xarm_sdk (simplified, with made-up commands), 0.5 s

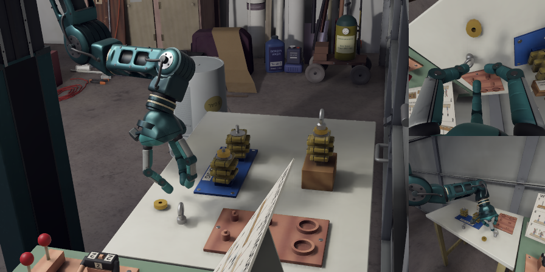R 498 -132 78, 37 -12 -92, 63 76 16, 34, tips 0 -25 152, 22 13 152, -22 12 152. Base. Camera 1071 -977 647, -47 78 -42, 87 49 -5
arm.set_servo_cartesian([497.8, -132.2, 77.9, 170.4, 21.0, 137.2])
arm.set_gripper_position(193)
arm.move_thumb(0.0, -25.3, 152.5)
arm.move_index(21.9, 12.6, 152.4)
arm.move_middle(-21.5, 12.4, 152.2)
base.move(0.0, 0.0, 0.0)

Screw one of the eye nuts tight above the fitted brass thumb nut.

arm.set_servo_cartesian([506.2, -147.4, 77.7, 188.2, 14.0, 191.8])
arm.set_gripper_position(195)
arm.move_thumb(0.0, -24.9, 152.7)
arm.move_index(21.9, 12.5, 152.2)
arm.move_middle(-21.9, 12.5, 152.3)
